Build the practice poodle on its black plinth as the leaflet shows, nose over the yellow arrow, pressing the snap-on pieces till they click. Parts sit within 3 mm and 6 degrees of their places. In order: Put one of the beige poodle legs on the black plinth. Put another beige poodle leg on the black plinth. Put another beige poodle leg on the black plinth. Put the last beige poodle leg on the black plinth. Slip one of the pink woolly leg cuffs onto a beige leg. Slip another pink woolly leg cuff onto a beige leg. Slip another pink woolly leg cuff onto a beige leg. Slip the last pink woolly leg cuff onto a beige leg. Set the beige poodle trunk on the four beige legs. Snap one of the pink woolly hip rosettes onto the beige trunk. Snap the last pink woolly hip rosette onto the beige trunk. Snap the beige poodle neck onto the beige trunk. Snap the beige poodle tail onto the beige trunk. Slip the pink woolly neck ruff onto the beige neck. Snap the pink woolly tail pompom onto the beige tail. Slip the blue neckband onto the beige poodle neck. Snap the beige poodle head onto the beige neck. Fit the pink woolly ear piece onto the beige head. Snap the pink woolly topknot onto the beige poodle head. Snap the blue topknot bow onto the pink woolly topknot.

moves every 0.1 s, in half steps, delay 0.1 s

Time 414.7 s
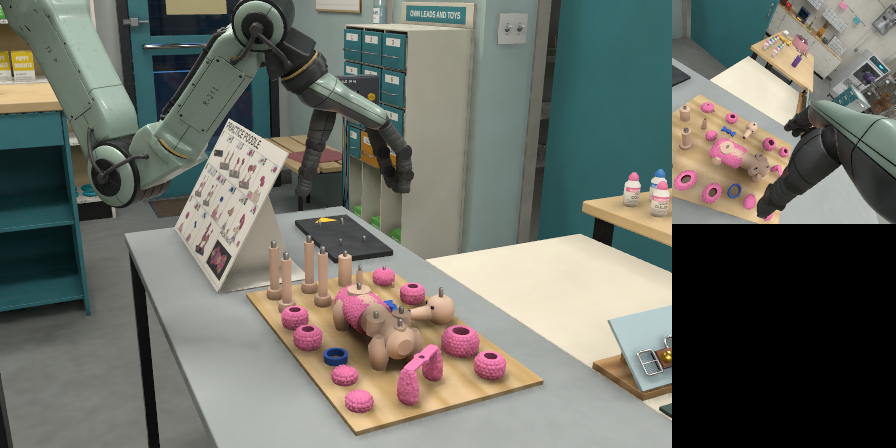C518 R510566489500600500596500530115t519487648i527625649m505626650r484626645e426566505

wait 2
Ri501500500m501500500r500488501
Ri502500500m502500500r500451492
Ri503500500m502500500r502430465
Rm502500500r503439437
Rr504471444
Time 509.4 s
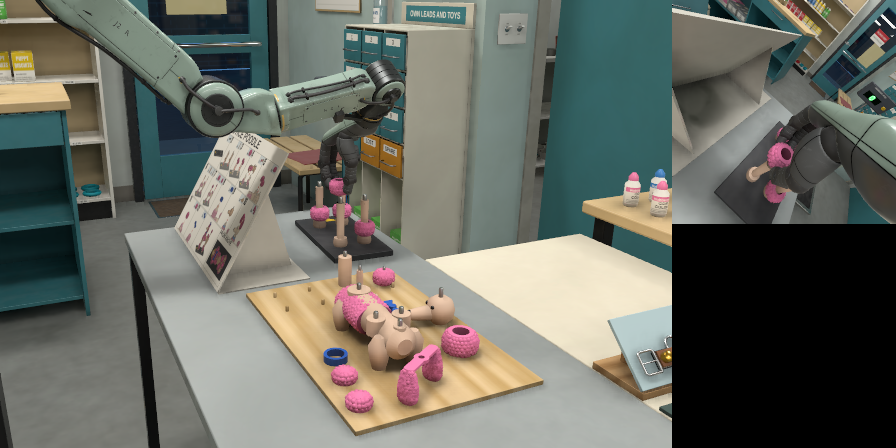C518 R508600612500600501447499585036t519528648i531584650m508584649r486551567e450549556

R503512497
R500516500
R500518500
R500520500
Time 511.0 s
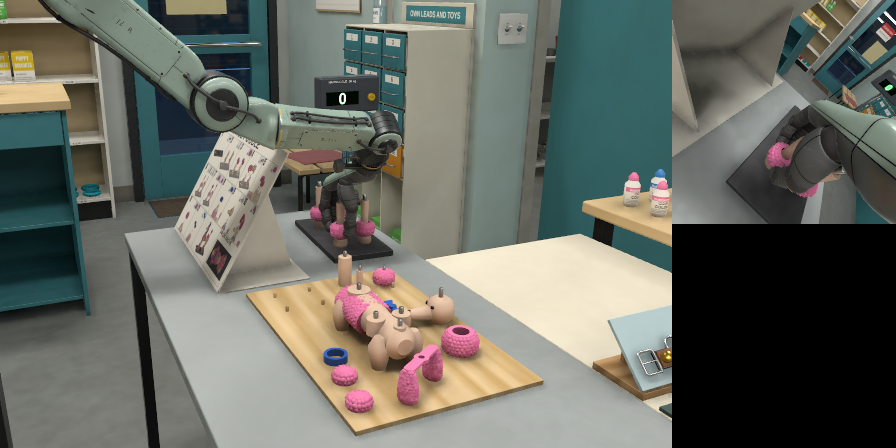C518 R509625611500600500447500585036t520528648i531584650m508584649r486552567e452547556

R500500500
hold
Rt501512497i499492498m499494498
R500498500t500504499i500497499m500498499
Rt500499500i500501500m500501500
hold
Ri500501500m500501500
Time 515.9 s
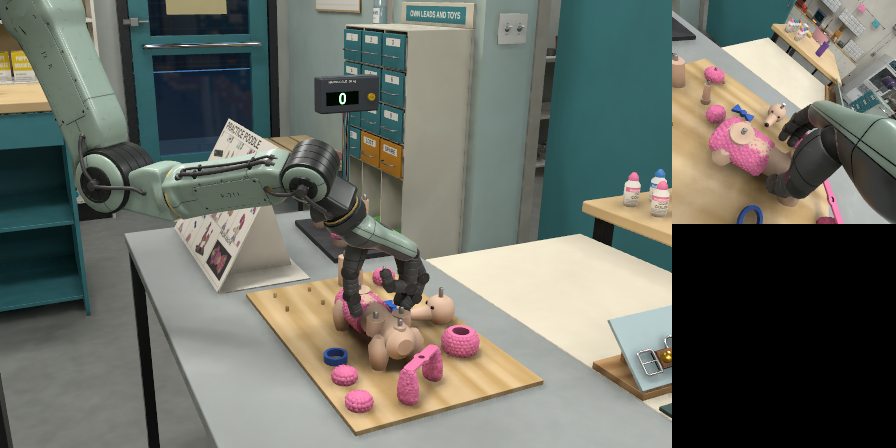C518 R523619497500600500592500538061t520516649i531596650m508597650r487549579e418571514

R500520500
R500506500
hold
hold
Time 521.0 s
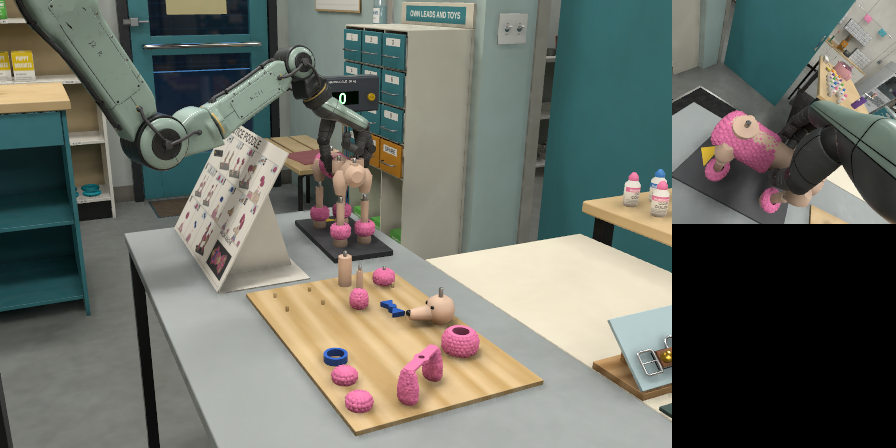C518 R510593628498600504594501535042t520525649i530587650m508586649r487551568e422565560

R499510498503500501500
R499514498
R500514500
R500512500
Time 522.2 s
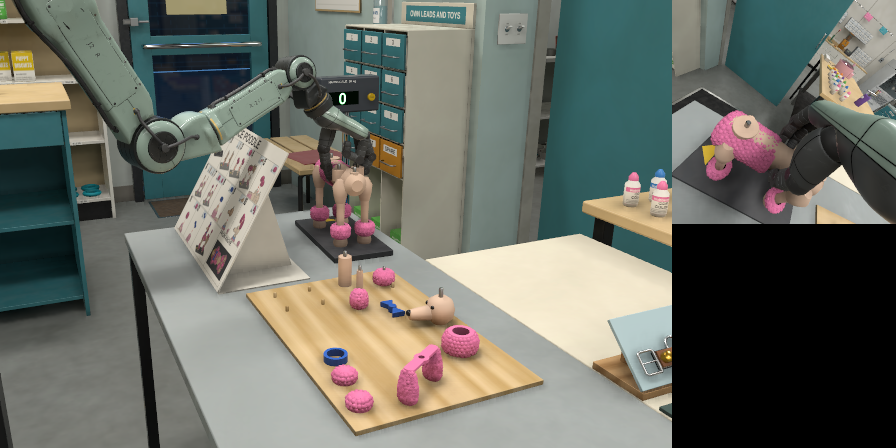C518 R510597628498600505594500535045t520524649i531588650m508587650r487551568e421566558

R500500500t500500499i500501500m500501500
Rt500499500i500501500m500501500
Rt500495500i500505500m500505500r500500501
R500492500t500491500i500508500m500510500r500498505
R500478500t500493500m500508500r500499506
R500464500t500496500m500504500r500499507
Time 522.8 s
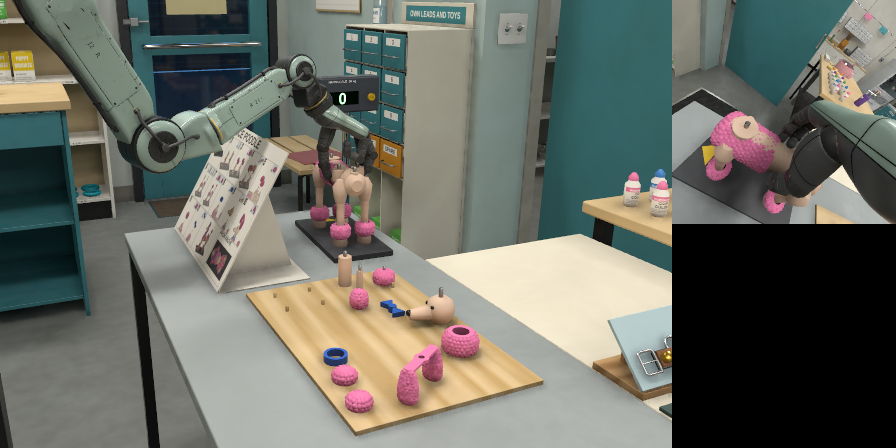C518 R510596628497600506594500535059t520517649i531595650m509595650r487550571e421566558

R500456500i500501500r500499506
R500458500t500501500r500499505
R500466500t500501500
R500478500r500500502
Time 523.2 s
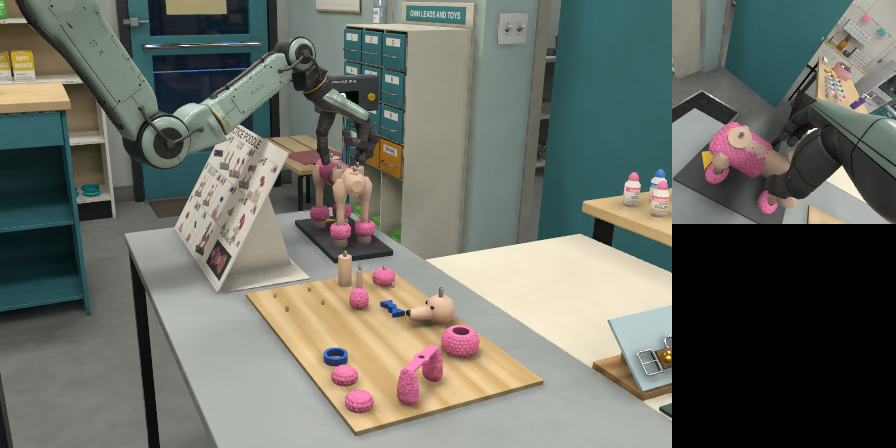C518 R510587628498600506594500535063t520515649i531597650m509597650r487549578e423565560

hold
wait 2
Rt500499500i500501500m500499500
Rt500493501i498508501m499488497
Rt500483501i494518501m498466476
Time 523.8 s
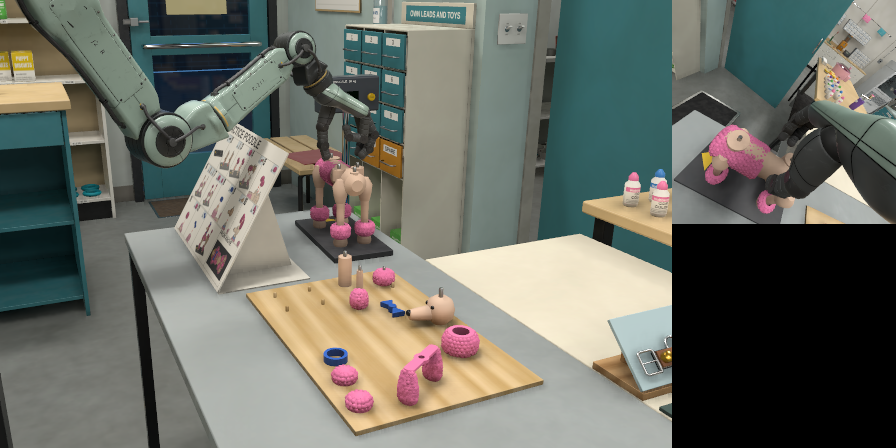C518 R510585628497600506594500535063t520515649i531597650m509597650r487549580e424564561

Rt500479500i492520500m499458453
Rt500479498i493516498m500470448
Ri494511497m501488469
Rm501497489
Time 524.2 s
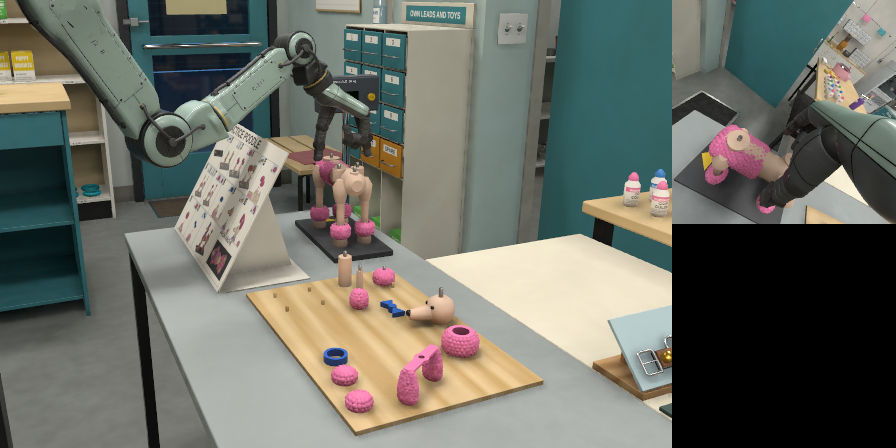C518 R510585628497600506594500535074t519494649i523619651m507554605r487549580e424564561

Rm500500494
Rm500501495
R500498500t500505501i500495501
R500488491t500509501i500491501
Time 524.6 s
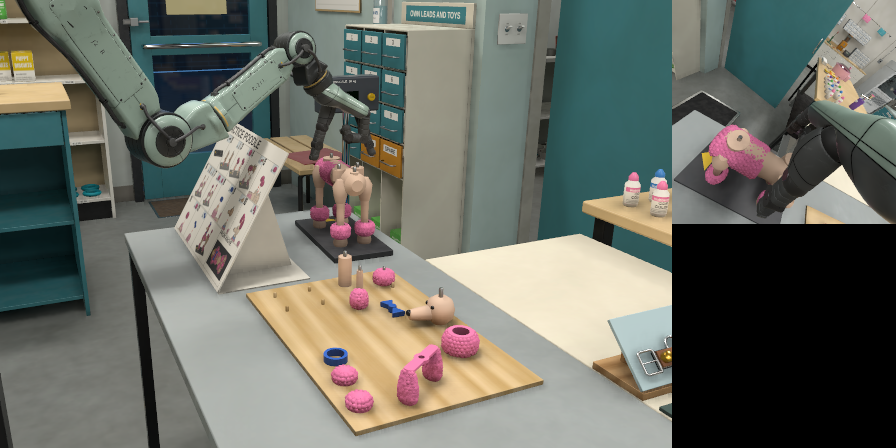C518 R510585628497600506594500535082t519487647i520625648m508552591r487549580e424564561

R500476480500498500500t500511501i500489501
R499478450500496500500t500511500i500489500
R500490417500494500500t500511500i500490500
R499504391498492501500t500511500i500489500
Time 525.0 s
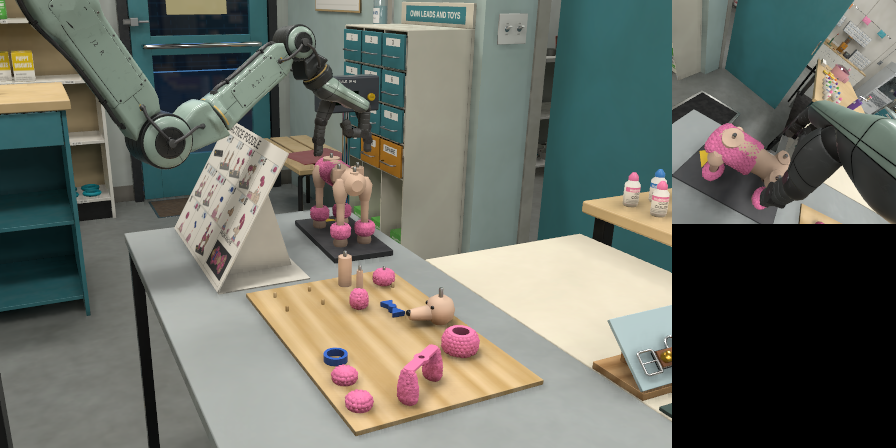C518 R510582622498600505593500536065t520499649i520613650m508553590r487549580e424565558

R500516379498492501500t500510498i500489496
R500526375498490501500t500510491i500489489
R499528377498488501500t501511484i501490485
R499528377498488501500t502511486i501494491
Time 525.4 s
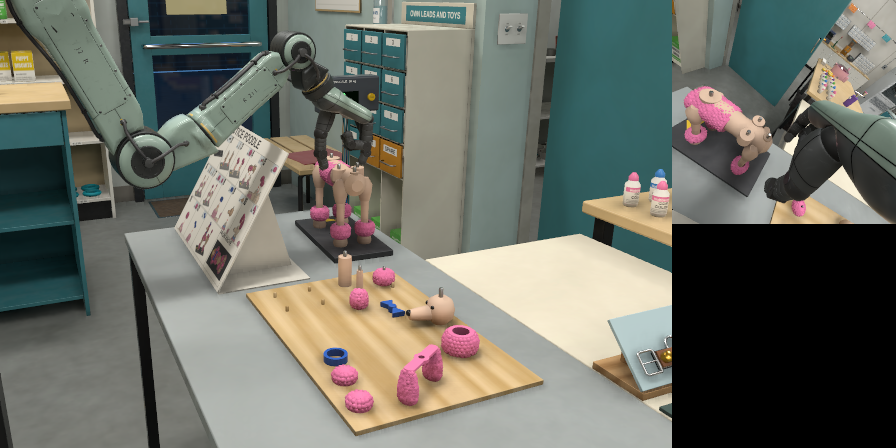C518 R510585596498600505591500543043t520513646i520597645m508553590r487549580e419570545

R501528377497490499500t500509498i501492497m500500498r500500498
R499526377497490499500t500502497i501498495m501500500r500499500
R498528376498488501500t501500494r500500501
R499528377498488501500m500500501r500500501
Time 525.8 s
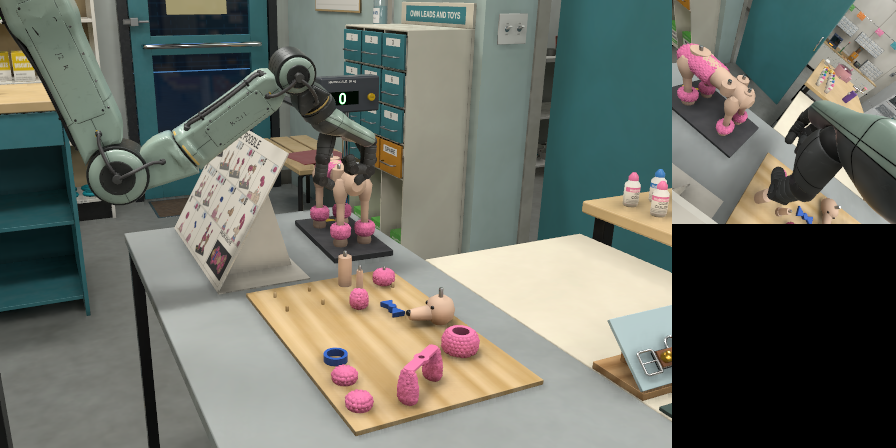C518 R510591569498600504586500550027t521524636i521588635m508553589r487548579e413574533

R500528379496488500500t501499496
R499526377496488500500t501499499
R499526377498488501500t500499500
R501526377498488501500
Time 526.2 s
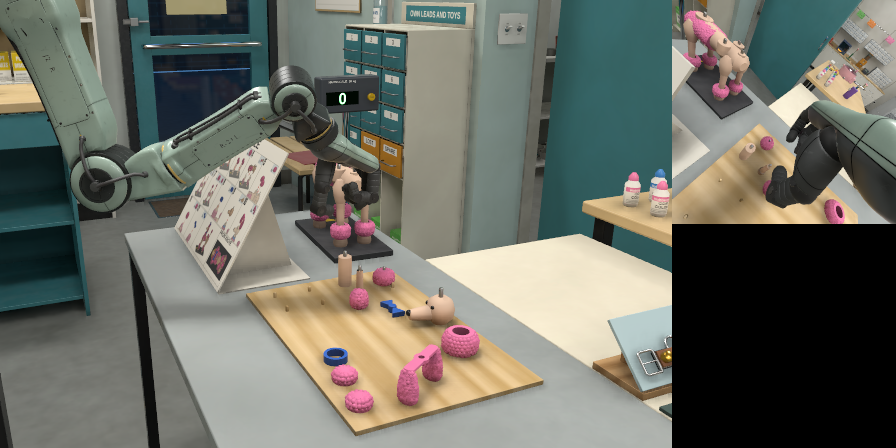C518 R509597541498600503581500559029t522523629i522590631m508553590r487548580e411574526

R501526377497488499500t499500500
R499528377497488499500
R499528377497488499500
R500530379496488500500
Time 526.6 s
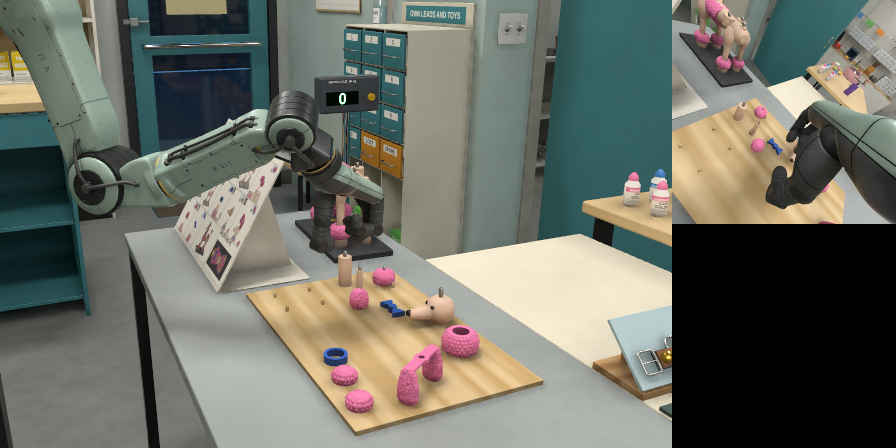C518 R509603514499600502575499566029t522523629i522590631m508553590r487548580e414573517

R500534379496490500500
R500546384498490501500
R499556391498490501500
R498566409497492499500
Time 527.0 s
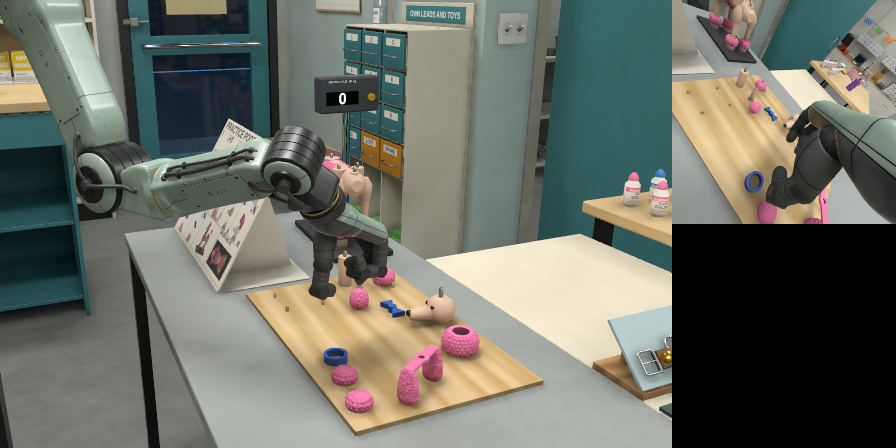C518 R509611487499600502569499573029t522523629i522590631m508553590r487548580e421568505

R500572432497494499500
R500564461
R501548487496498500500
R501528497
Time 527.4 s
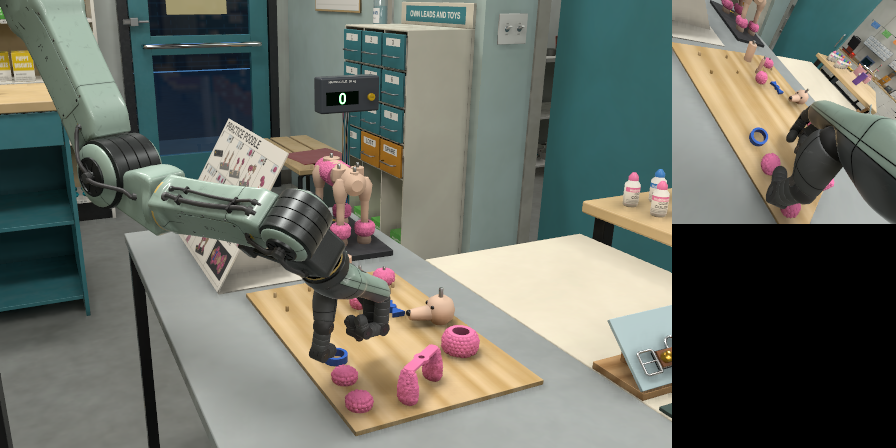C518 R509626471499600502565499576029t522523629i522590631m508553590r487548580e426563496

hold
hold
hold
R499516503499500498500
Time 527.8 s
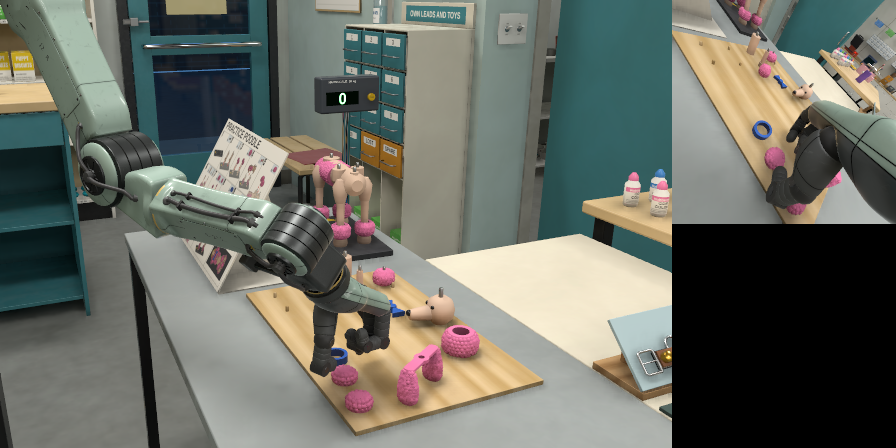C518 R509629470499600500564500576029t522523629i522590631m508553590r487548580e426563496

R500532504
R502538504
R503532501
R500518500
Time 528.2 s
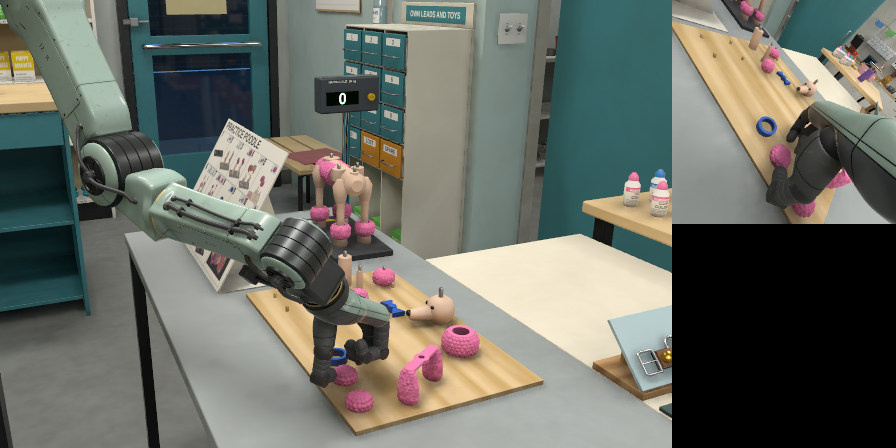C518 R509635471500600500564500576029t522523629i522590631m508553590r487548580e426563496

hold
hold
hold
Rt500503500i500496500
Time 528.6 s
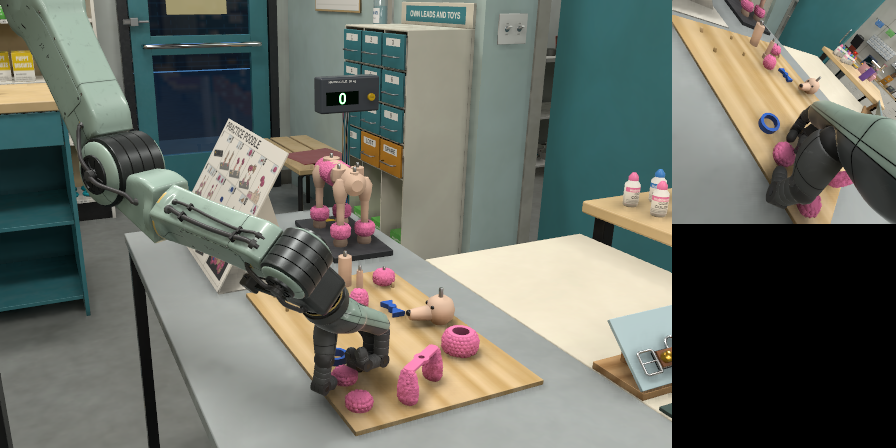C518 R509637471500600500564500576029t522523629i522590630m508553590r487548580e427563496

Rt501505500i501495500
hold
Rt501504500i501495500
Rt500503500i500495500
Rt500503500i500495500
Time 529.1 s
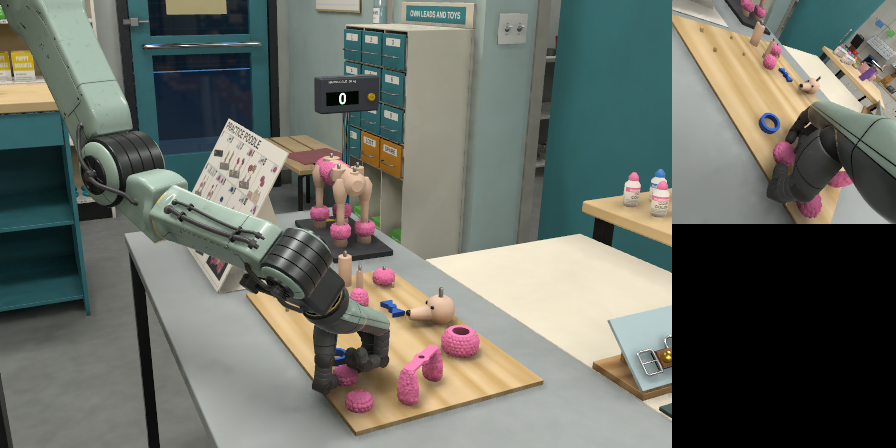C518 R509637471500600500564500576022t522527629i523585630m508553590r487548580e427563496

Rt500498500i499500500
Rt500500499i500498499m500500498r500500498
Rt500502499m500500496r500500496
Rt500504499i500496499
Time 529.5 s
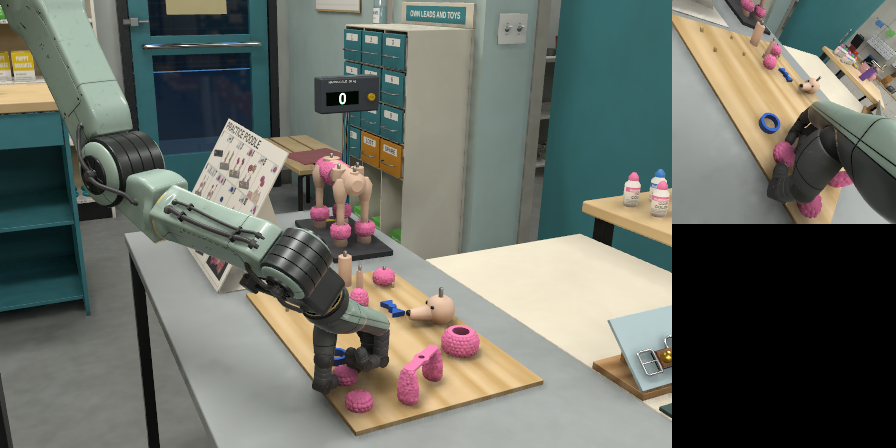C518 R509637471500600500564500576021t522528628i523582630m508553589r487548579e427563496

R500490500m500500496r500500496
R500474504502498499500m500500496r500500497
R501458522502494499500t500503499i500496499r500500497
R503446549500490500500m500500496r500501497
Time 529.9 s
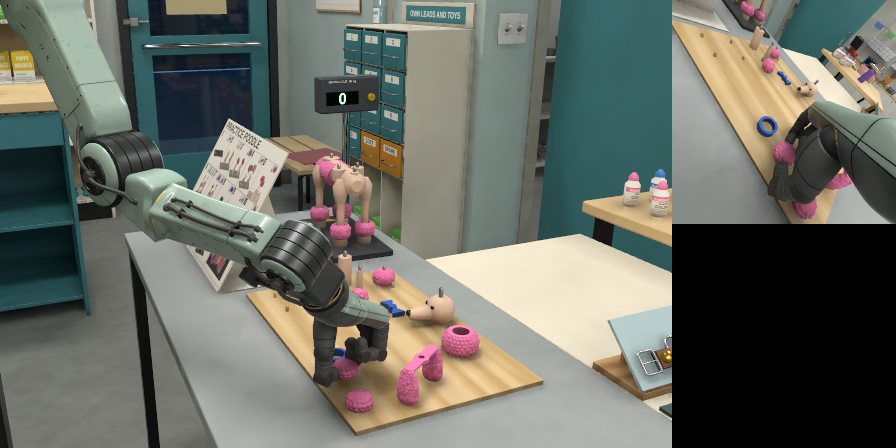C518 R509634472500600500564499577019t522529629i523582630m508553583r487549574e426563496

R505446579500486500500i501496499m500500496r500501497
R507450602500482500500
R506456616501480502500m500501498r500501498
R507460618501478502500
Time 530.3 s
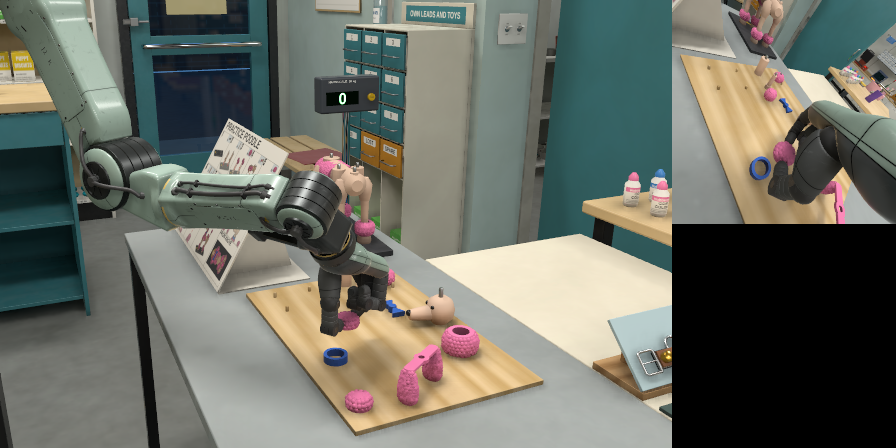C518 R510622490501600499554500584018t522530629i523582630m508553579r487550571e424567504

R507464618503476501500
R507464618503474501500
R508464619503472501500
R508464619503472501500
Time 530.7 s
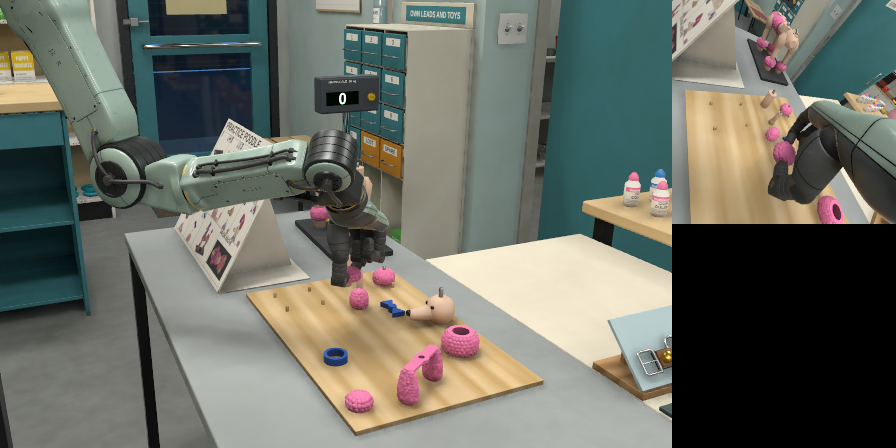C518 R512614516500600499538500593019t522530629i523582630m508554578r487550570e424568513

R506462620502472499500
R507462618502472499500
R507462618503472501500
R508462619503472501500
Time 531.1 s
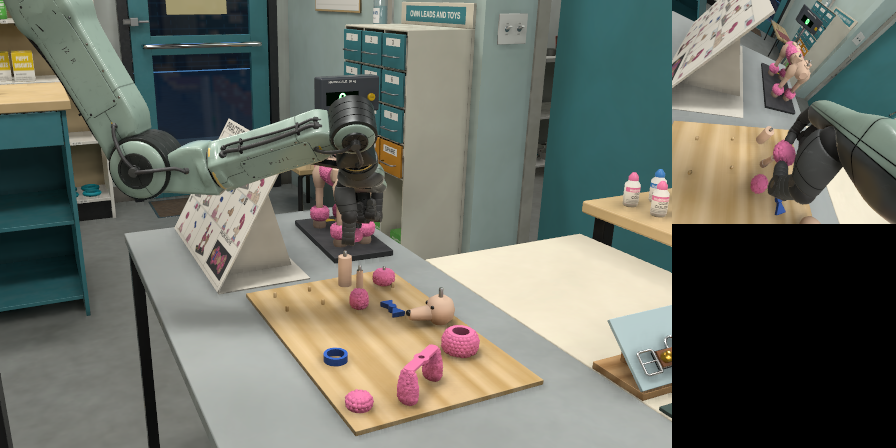C518 R514605542501600499517501599019t522530629i523582630m508554578r487550570e429567521

R506464620503472501500
R508464619503472501500
R507462618502472499500
R507462618502474499500
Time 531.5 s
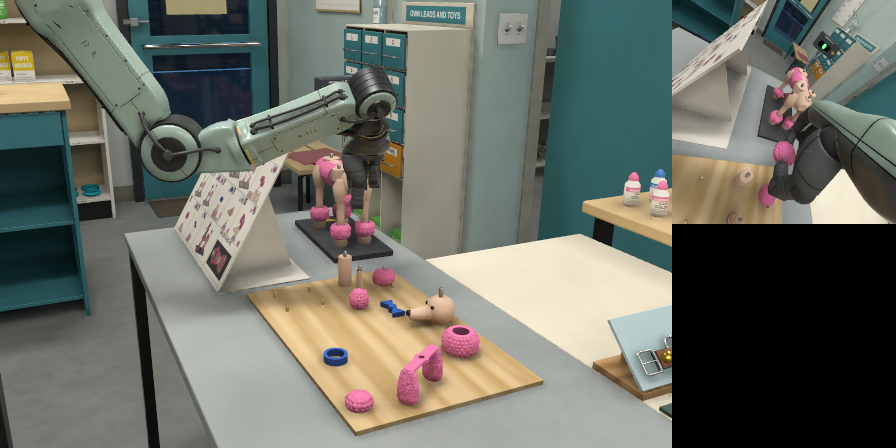C518 R515597569500600500495500600019t522530629i523582630m508554578r487550570e438563531

R507462618500476500500
R507462618500476500500
R507464618503476501500
R507466618503478501500
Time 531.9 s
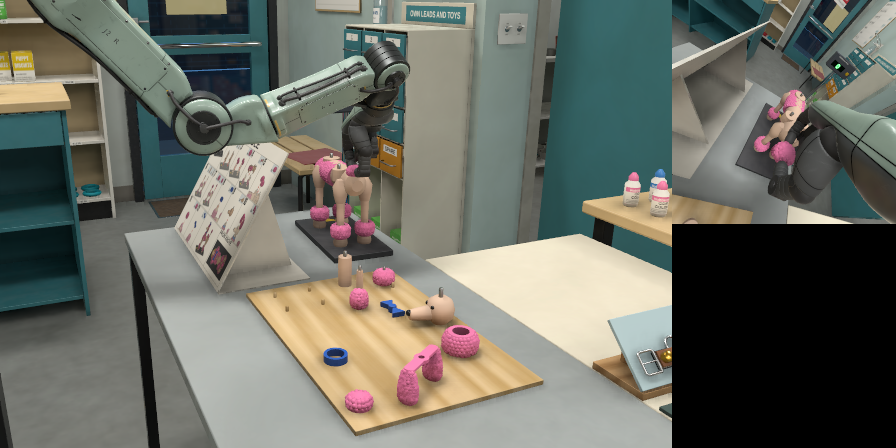C518 R517589595500600499476501597019t522530629i523582630m508554578r487550570e448554544

R508476610502482499500
R506490600502486499500
R504508577504490498500
R504522542504492498500
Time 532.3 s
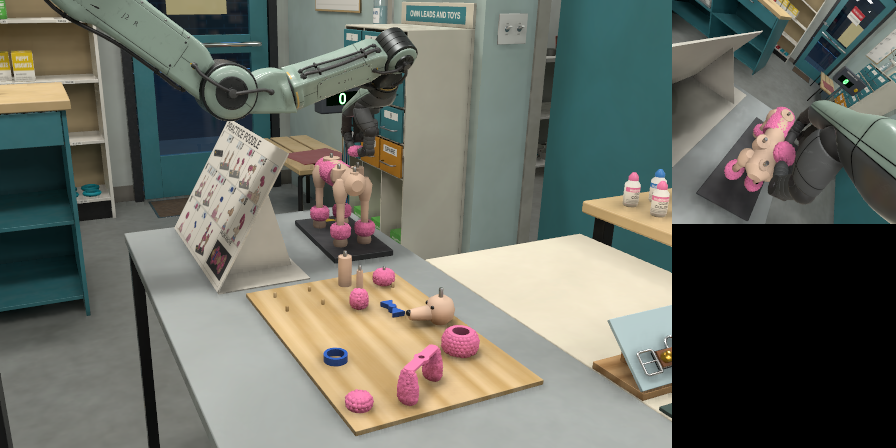C518 R518585619499600499463500593019t522530629i523582630m508554578r487550570e456542558

R503524516
hold
hold
hold
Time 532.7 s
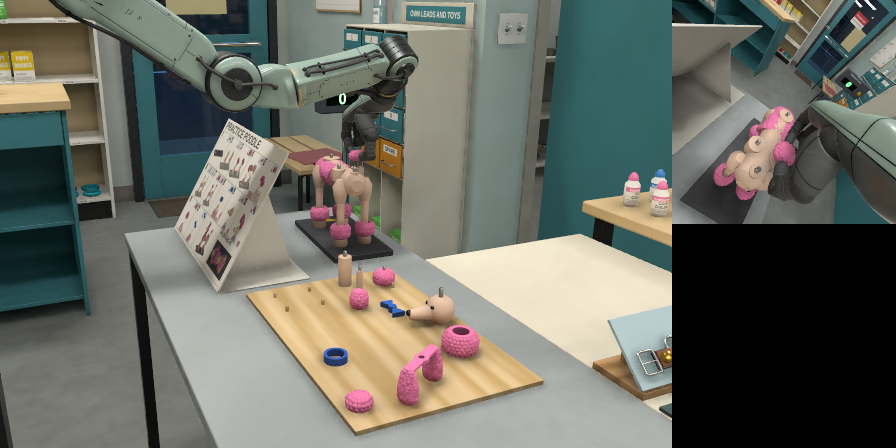C518 R519589623500600500461499592019t522530629i523582630m508554578r487550570e458539561

hold
R500506500499500498500
R500512500
R498512501
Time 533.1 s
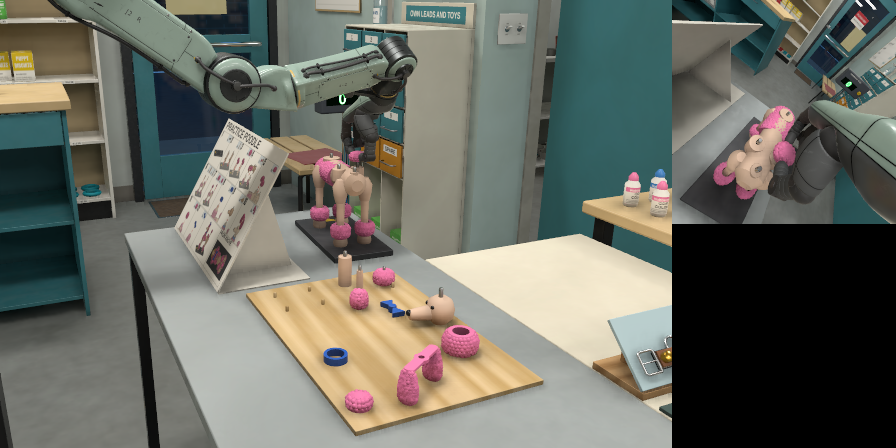C518 R519590623501600500461500592019t522530629i523582630m508554578r487550570e457539561

R500512500
R500512500
R500510500
hold
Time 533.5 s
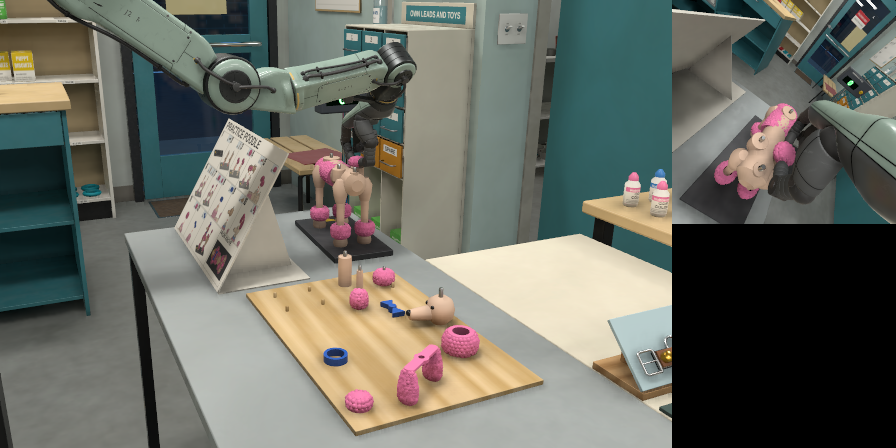C518 R519592623501600500461500592019t522530629i523582630m508554578r487550570e457540561

hold
hold
R500506500t501505498i501492497
R500512500t501509497i501489495
R500516500t502510497i502488495m500500499r500501499
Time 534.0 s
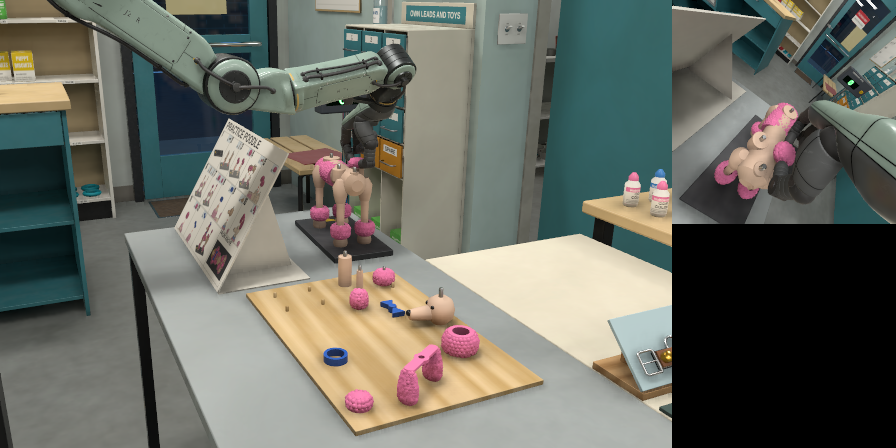C518 R519593623501600500461500592018t523530628i523582630m508554578r487550570e457540561

R500520500t501510498m500500498
R499524498r500501498
R499526498498500501500
R499526498
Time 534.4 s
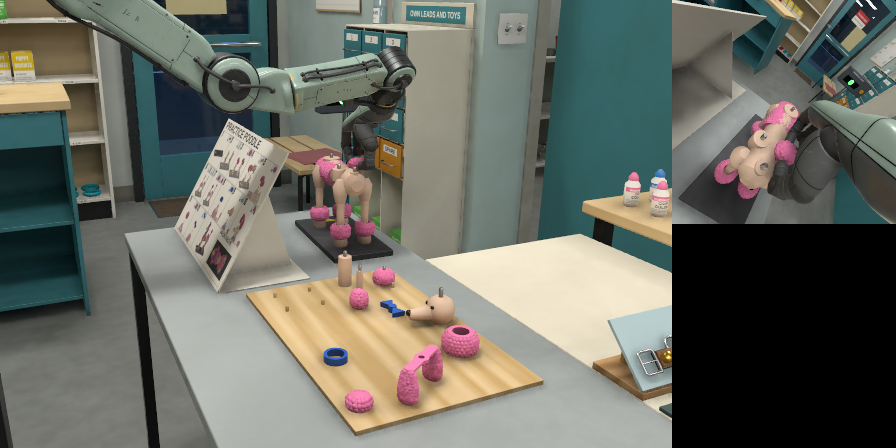C518 R519594623501600501461500592017t523531627i524581628m508554577r487551569e457539561

R497522499
R497510499
R499498498
R499498498
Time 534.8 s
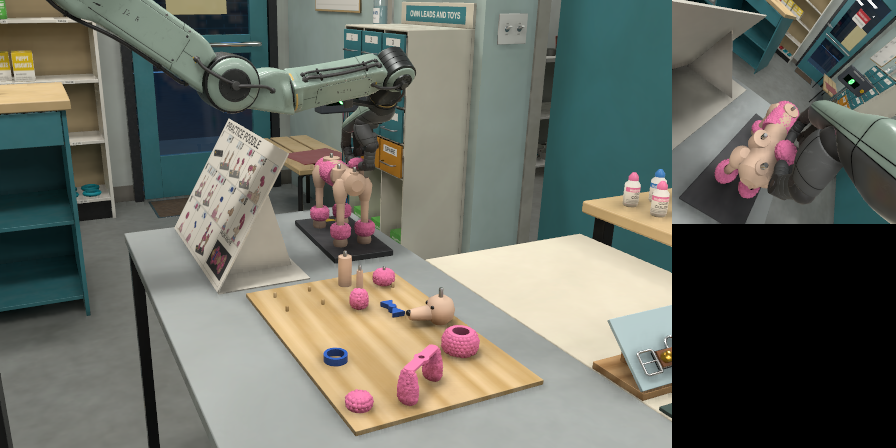C518 R519594623501600500461500592017t523531628i523581629m508554576r486551568e457539561

hold
hold
Rt500505498i501494498
R500500500t501500500i500499500
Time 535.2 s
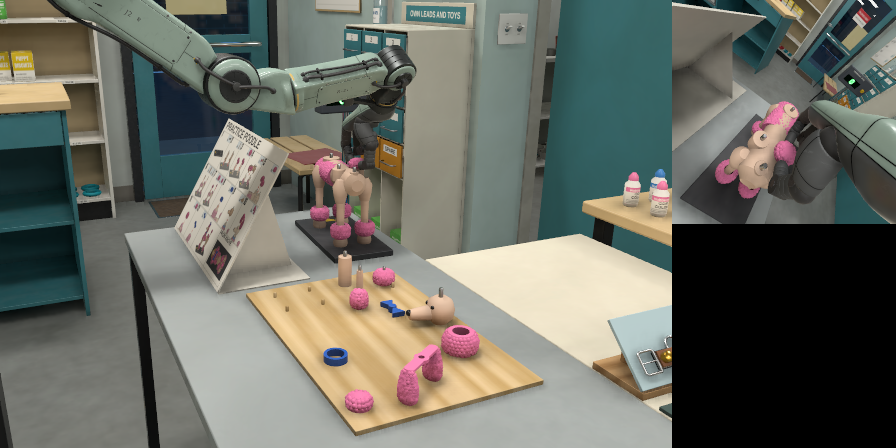C518 R519594623501600500461501592018t523531629i523581629m508554576r486551568e457540561

Rt500499500i500501500
hold
Rt500499500
Rt500498500i500500499
Rt500494501i499504499m500500501r500500501
R500490500t500492500i499508500m500499506r500498505
R500472500i499507501m500500507r500499506
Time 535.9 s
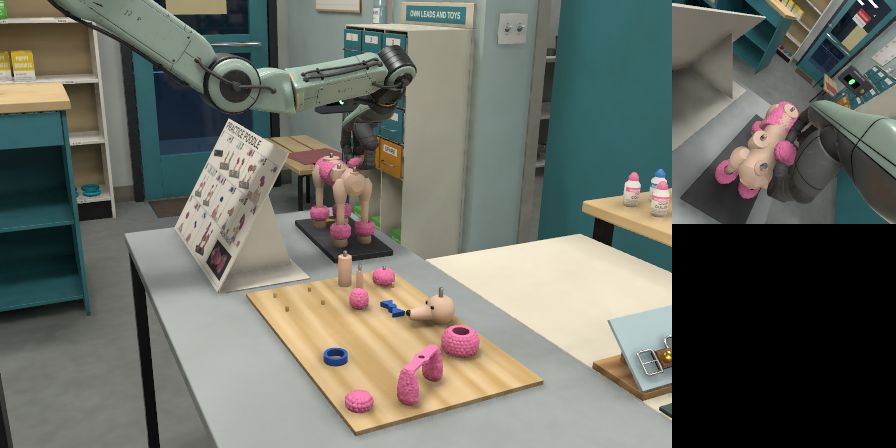C518 R519594623500600500461501592022t523527629i523584629m508554576r486551568e457539561

R499454498t499498499i499503501m500500507r500499506
R499440494500502500500m500500507r500499506
R498446472500506500500m500499506r500499506
R499468439500510500500t500501500r500499504
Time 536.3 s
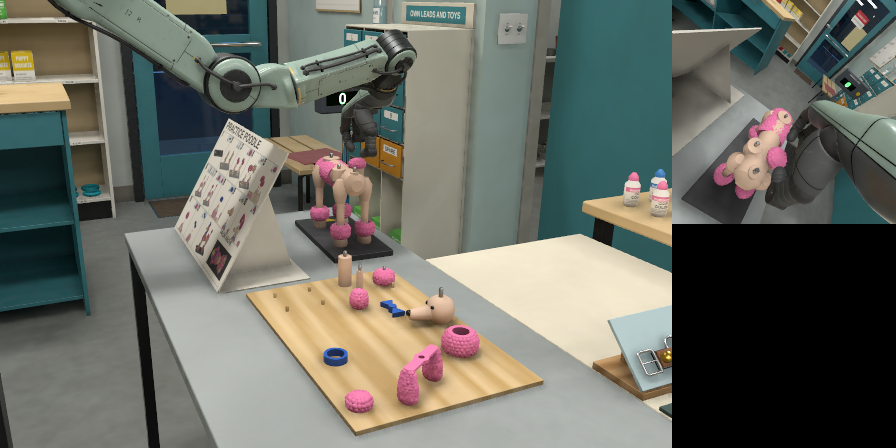C518 R519584622501600500461501592031t522522628i522590630m508553585r487550575e457539561

R497494407501514502500r500499502
R497514387499518503500m500500501
R497528378499522503500r500500501
R497534376499526503500
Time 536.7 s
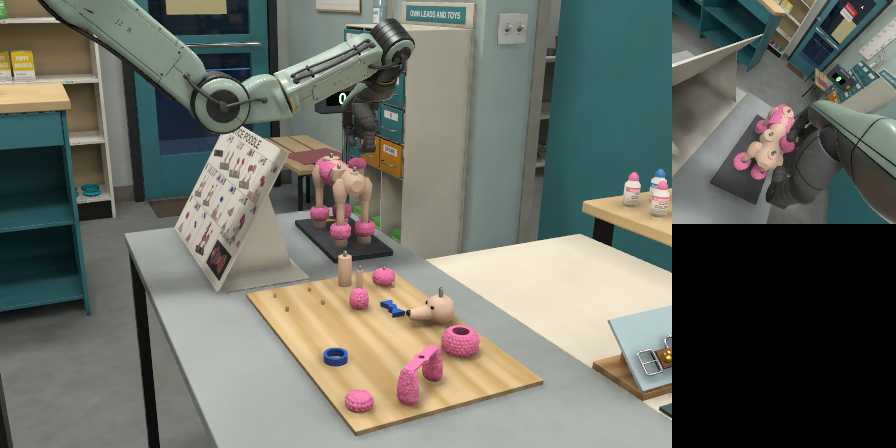C518 R518581604501600500471500596029t522523628i522590630m508552589r487548579e453548551

R497534378498526501500
R497534378498528501500
R497534378498530501500
R497534378498530501500
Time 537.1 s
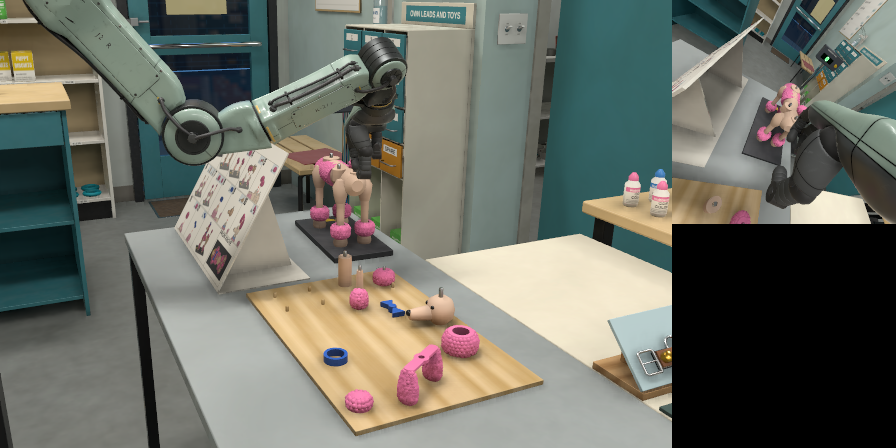C518 R517588577501600500492500600029t522523628i522590630m508553590r487549580e444558536

R496532379498530501500
R496532381498530501500
R498532380498532501500
R498534380498532501500
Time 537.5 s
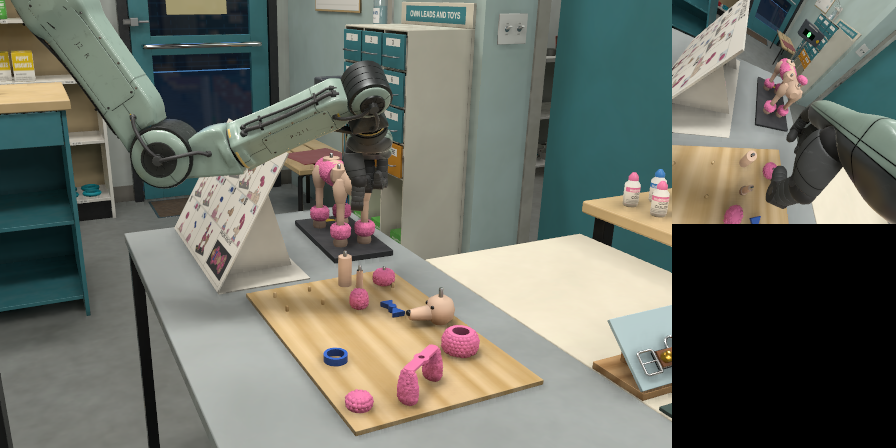C518 R517595550500600500515500599029t522523628i522590630m508553590r487549580e435564525

R496532381498530501500
R496532379497532499500
R497532378497532499500
R498532380498530501500
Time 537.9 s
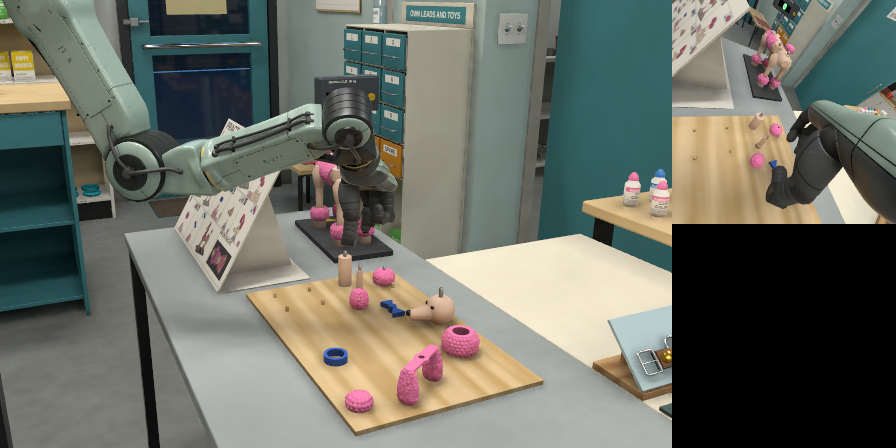C518 R516602523500600500539500592029t522523628i522590630m508553590r487549580e429567515

R498532380498530501500
R498532380497530499500
R498532380497528499500
R496532381497526499500
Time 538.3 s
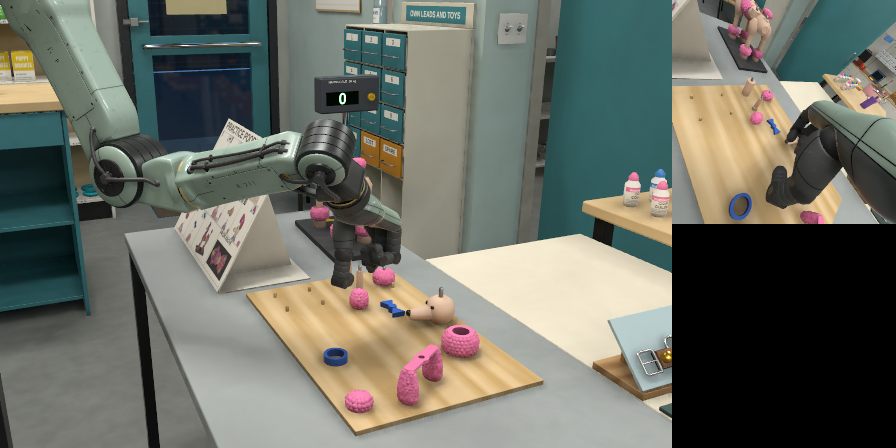C518 R515610496500600500559500580029t522523628i522590630m508553590r487549580e426566507

R498534380497526499500
R499536382498524501500
R499542391498522501500
R498550409497518499500
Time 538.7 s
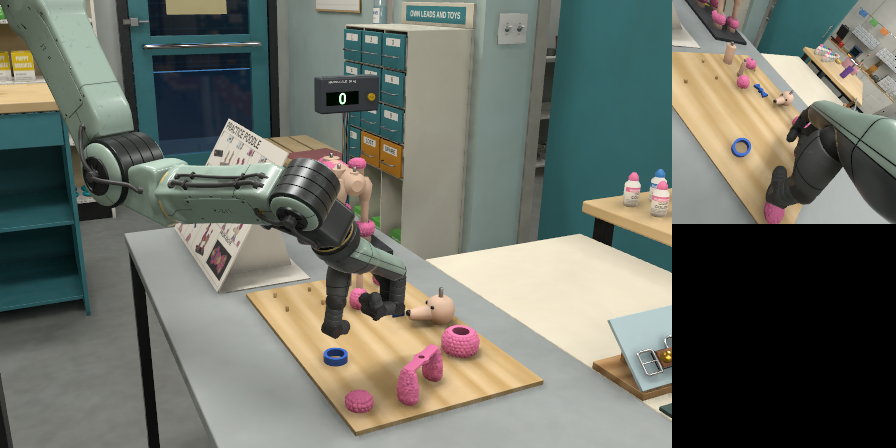C518 R514617469499600500574500567029t522523628i522590630m508553590r487549580e427563496

R499550435497514499500
R501542464497510499500
R501528487
R501512497
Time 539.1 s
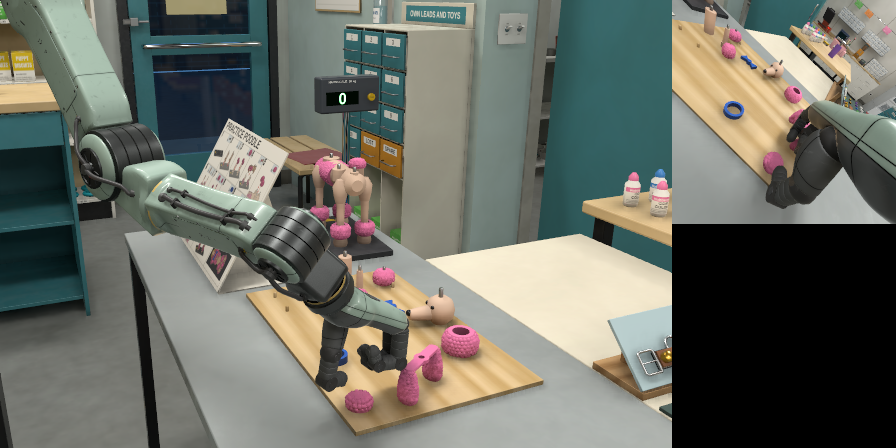C518 R514628454499600501581500558029t522523628i522590630m508553590r487549580e429558488

hold
hold
hold
R498518501
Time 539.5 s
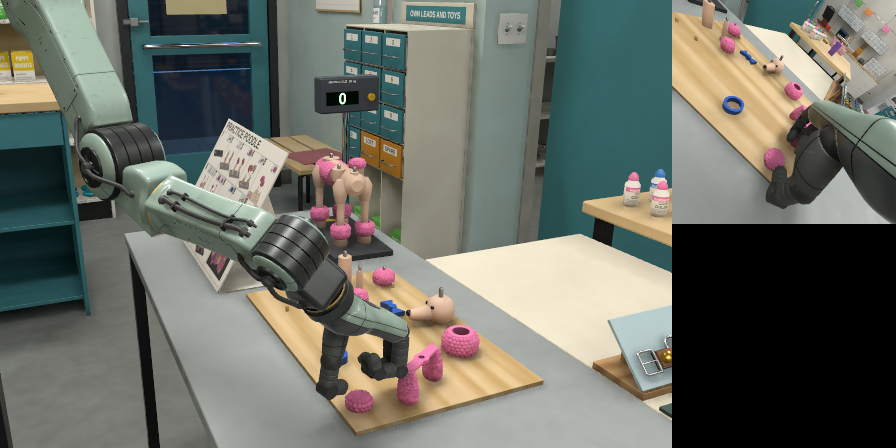C518 R514629454500600500581501558029t522523628i522590630m508553590r487549580e429558488

R498534501
R500536500
R500530500499500498500
R500518500
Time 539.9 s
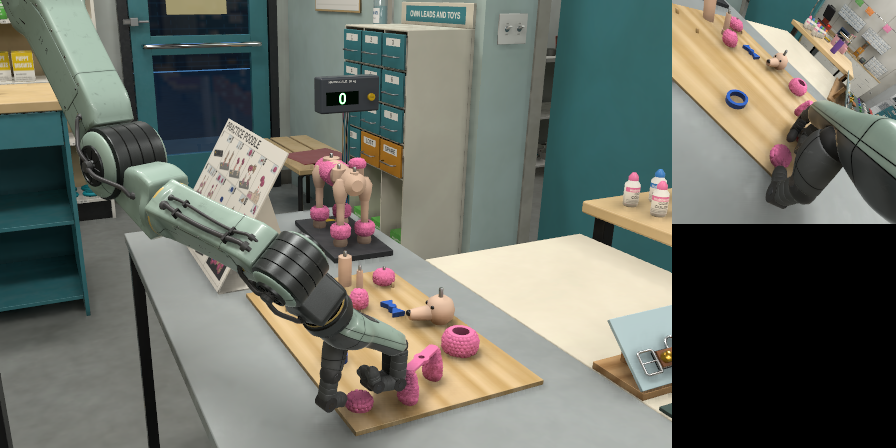C518 R514635454499600500581501558029t522523628i522590630m508553590r487549580e430557487

hold
hold
Rt500501500i500498500
Rt500505500i500495500
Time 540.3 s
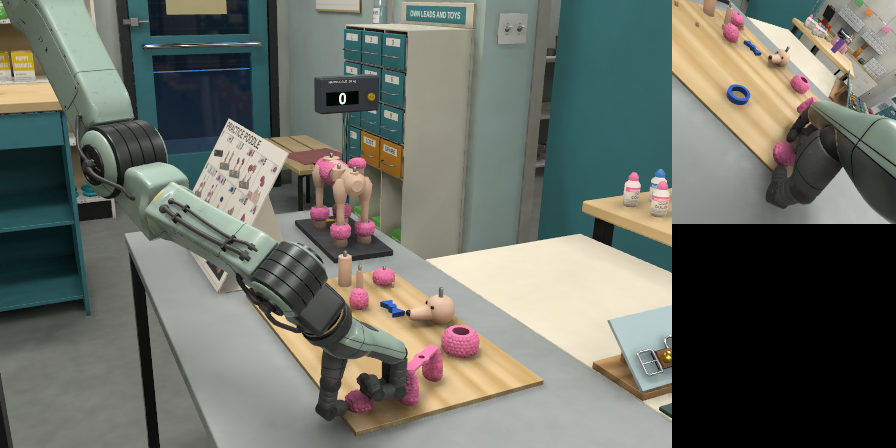C518 R514637454500600499581500558029t522523628i522590630m508553590r487549580e430557487

hold
Rt500504500i500496500
Rt500503500i500496500
Rt500503500i500496500
